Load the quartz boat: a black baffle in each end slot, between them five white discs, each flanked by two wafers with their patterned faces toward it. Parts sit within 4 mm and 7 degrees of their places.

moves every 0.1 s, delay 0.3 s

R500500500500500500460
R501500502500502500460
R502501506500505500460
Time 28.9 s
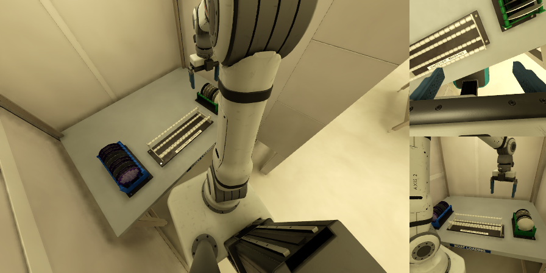C558 R499601388500600501589499546110e513515300

R506502515500512500460
R509504525500521500460
R512509531500527500460
R513514533500528500460
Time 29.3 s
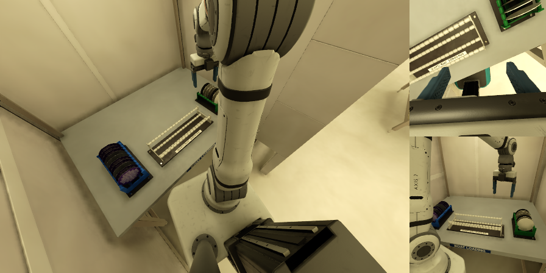C558 R500602391501600501592499539081e513516302

R513518533500528500460
R513522534500529499460
R513528534500529499464
R513532534500529500500
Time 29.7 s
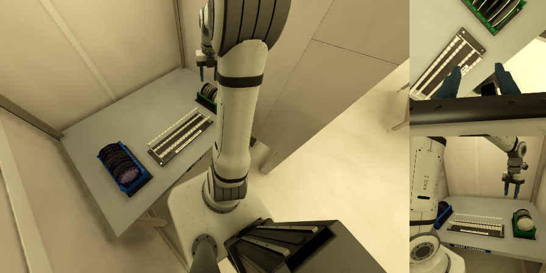C558 R505607403500600500600500502045e513520315

R513534533500528500500
R513535533501528500500
R512534530501526499500
R510531525501522500500
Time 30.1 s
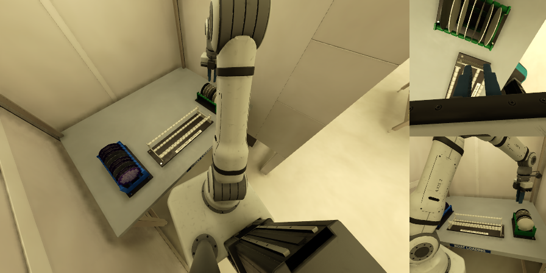C558 R511619417501600499592499462009e514528331

R507526518500515500500
R504519510500509500500
R501511504
R500505500
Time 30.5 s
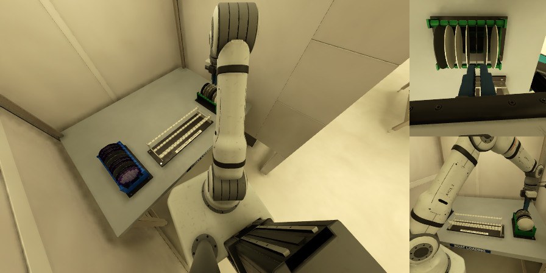C558 R515632428501600499576499435007e515536343

R500502500
hold
R500500500
hold
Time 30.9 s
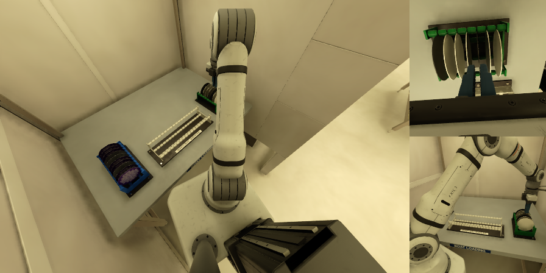C558 R515635429501600499574499433007e516538345

hold
R500503499
R500507498
R501512498501500500500
R501515498
R501516499
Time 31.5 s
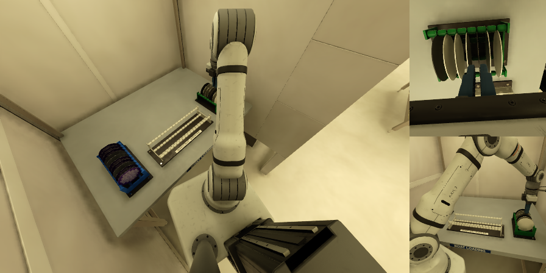C558 R515637429501600500574499433007e516538345

R500515499
R500512500
R500509500
hold
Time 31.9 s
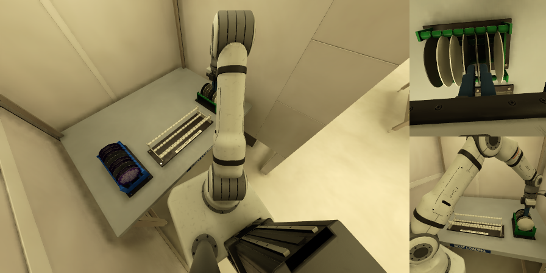C558 R516643428501600501574500433007e516539346

R500501500
hold
hold
R500500500500500500493
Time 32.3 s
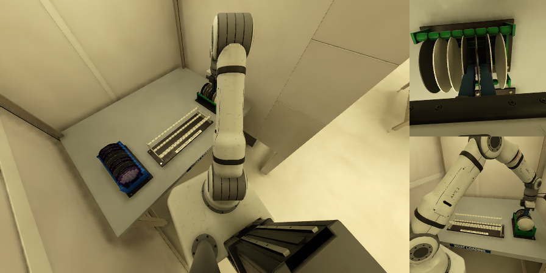C558 R515645428501600501574500433007e516540347

hold
hold
hold
hold
hold
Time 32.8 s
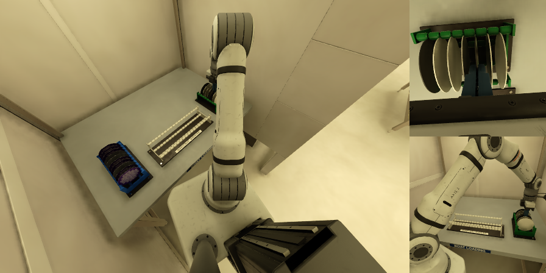C558 R515645428501600501574500433001e516540347

hold
R500495499
R500489499500500500500
R500473500
R500455500
R500444500
R500444499
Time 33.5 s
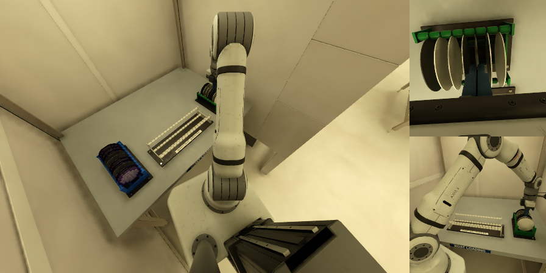C558 R515643428501600501574500433000e516539345

R498452497500496500500
R495462493500490500500
R491475484499482500500
R487485477499473500500
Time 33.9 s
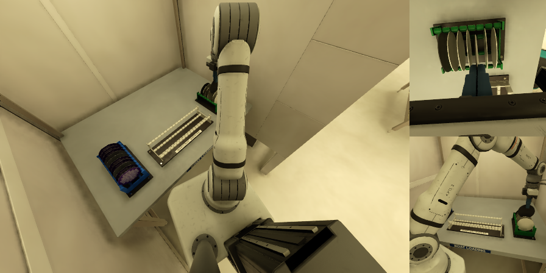C558 R515621428501600501574500433000e516533338

R485493473500468501500
R484497471500466501500
R483500470500465500500
R483500471500465500500
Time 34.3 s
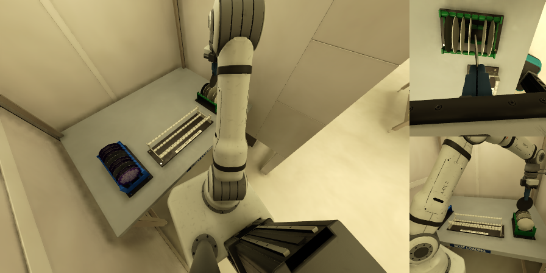C558 R511612421501600500590499457000e514527330

R483500471500465500500
R484499471500465500500
R483500470500465500500
R483500471500465500500
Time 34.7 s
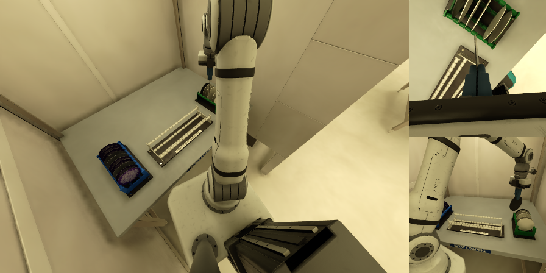C558 R504612409500600501600500505000e512522320

R484506473500467500500
R486514475499470500500
R489526481499478500500
R494536489500487500500
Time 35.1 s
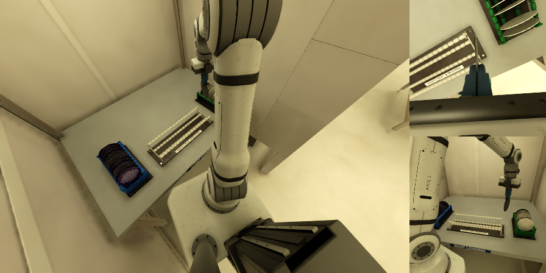C558 R497612397500600501585499552000e511518311

R498541496
R500540499
R500533500
R500525500
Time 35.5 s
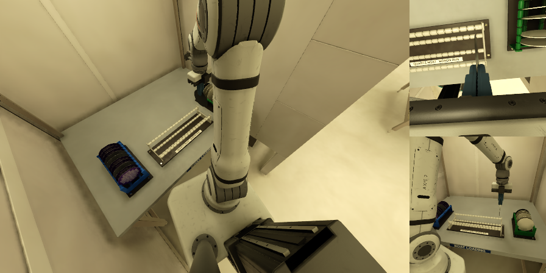C558 R494624391501600501568499573000e509519312

R500516500
R500509500
hold
hold
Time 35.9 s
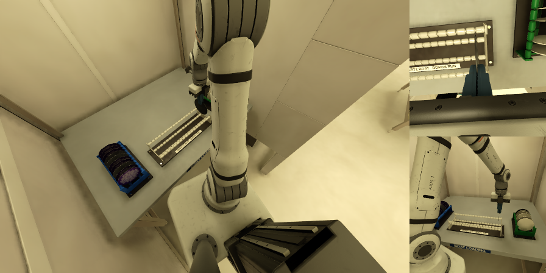C558 R493636391500600501568499573000e508522318

hold
R500501499
R500504499
R500506499
R500506500
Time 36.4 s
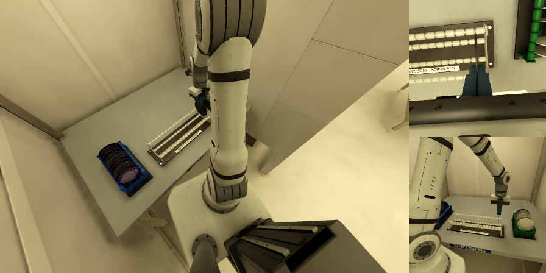C558 R493638391500600501568499573000e508522318

R500506500499499501500
R500506499
R501505500500500500500
R500505500
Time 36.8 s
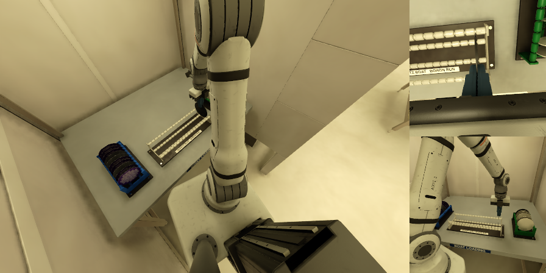C558 R493640391500600501568500573000e508522320

R500505500
R500506500
R500506500
R500506499
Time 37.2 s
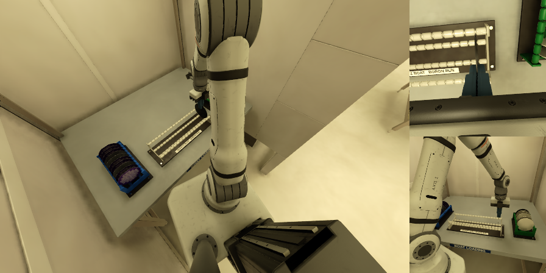C558 R493643391500600501568500573000e508523321

R500505500
hold
hold
hold
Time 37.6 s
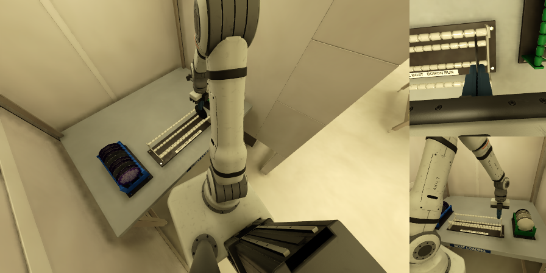C558 R493645390500600501568499573000e507524323

R500499500500500500510
R500500500500500500509
hold
R500500499
R500498499
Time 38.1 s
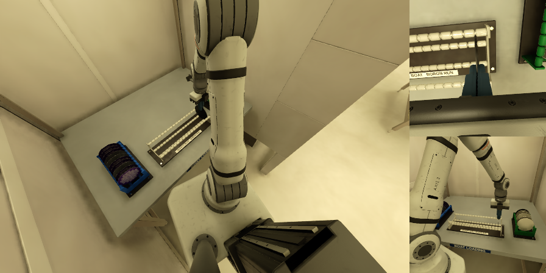C558 R493645391500600501568500573006e507524323

R500492500
R500484501
R500472501500501500500
R501465504500504500500
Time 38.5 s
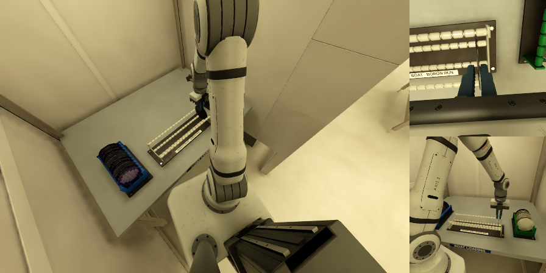C558 R493645390500600501568500573009e507523322

R502466513500511500500
R503475523500520500500
R504486533499529500500
R505493539499534500500
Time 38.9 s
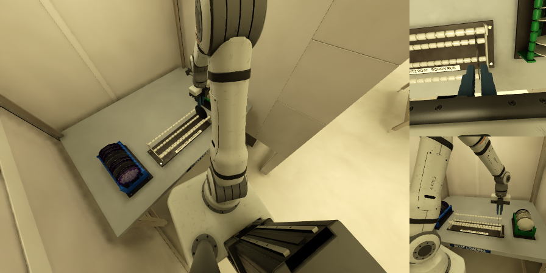C558 R494633392500600501571499571009e509521317

R506498542500536500500
R506500543500537500500
R506500542500537500500
R506500542500537500500
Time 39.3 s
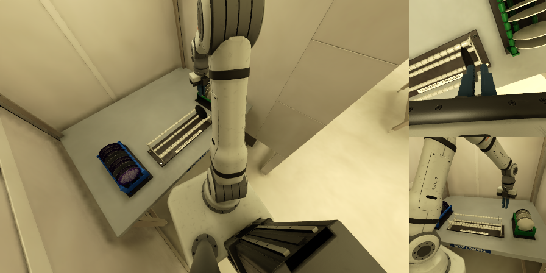C558 R496628405500600500593500536009e509525326

R506500542501536499500
R506501541501536499500
R506504540501536500500
R505509537500533500500
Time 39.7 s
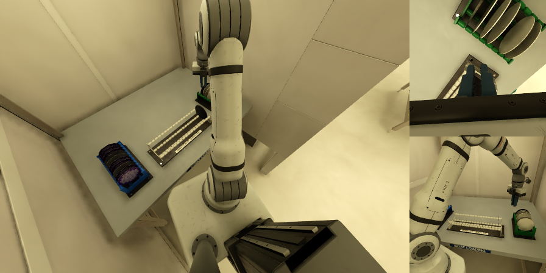C558 R498628422500600500599500485009e509534339

R504518529500525500500
R502525519501517500500
R501528508501509500500
R500527502
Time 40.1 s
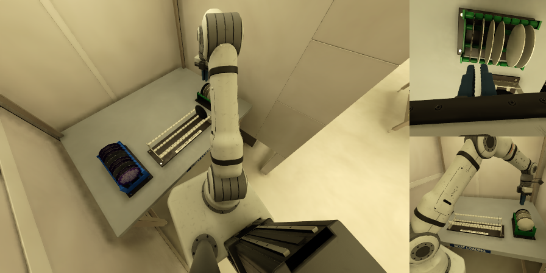C558 R500630438500600500581500441009e509544351

R500523500
R500518500
R500510499
R500504500
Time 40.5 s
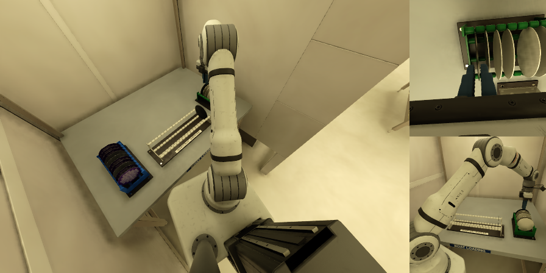C558 R501641442500600500574500432009e509549355

hold
hold
R500500499500500500491
hold
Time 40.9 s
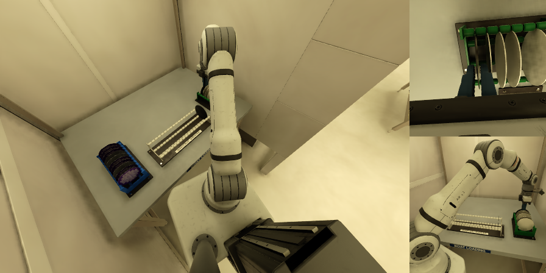C558 R501645442500600501574500432009e509550356

hold
hold
hold
hold
